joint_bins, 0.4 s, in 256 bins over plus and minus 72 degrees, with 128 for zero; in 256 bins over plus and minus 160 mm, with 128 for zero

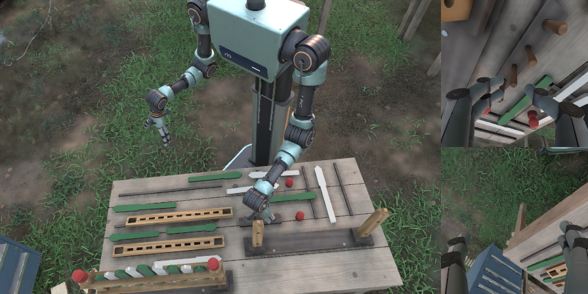R joints -6 9 110 1 -92 -90, 428 -309 179, 20 -14 -97, -2 99 -14, 126, tips 0 -75 146, 12 74 147, -12 74 147. L joints 8 10 77 5 -101 72, 394 329 93, -27 7 -96, -26 -97 0, 30, tips 0 23 145, 12 -24 147, -12 -23 147. Torso joints 873. Base. Camera 825 564 1323, -38 -41 -82, -65 76 -8

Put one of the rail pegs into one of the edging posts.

128 128 128 128 128 128 255 128 128 128 128 128 128 128 128 128 129 128 123 128 132 128 54 128 131 130 128 126 129 128 126 129 128 128 128 128
